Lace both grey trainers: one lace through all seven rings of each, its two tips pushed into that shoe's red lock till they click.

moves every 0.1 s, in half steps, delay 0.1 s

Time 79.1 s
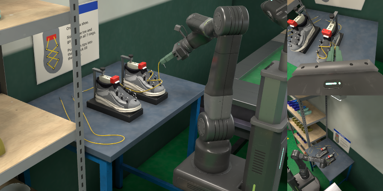C525 R522667702419557514517500599004e577593609

R441436490511500573500
R448456493508500561500
R456484495506500543500
R462508500504500524500
R470522501501500512500
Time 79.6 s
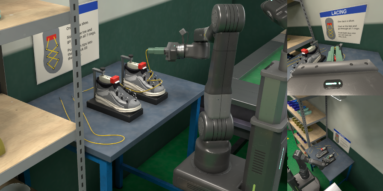C525 R508656700402506517517500599004e576593615

R478524500
R486518499
R494508499
hold
hold
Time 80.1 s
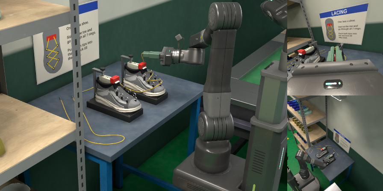C525 R503660700401502517517500599004e575594623

hold
R498504498
R498508498
R500510500
R500510500
hold
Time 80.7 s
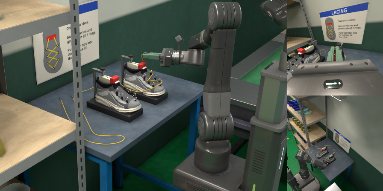C525 R503661700401502517517500599004e574594624

hold
hold
hold
R500506500
R500510500
R500512500
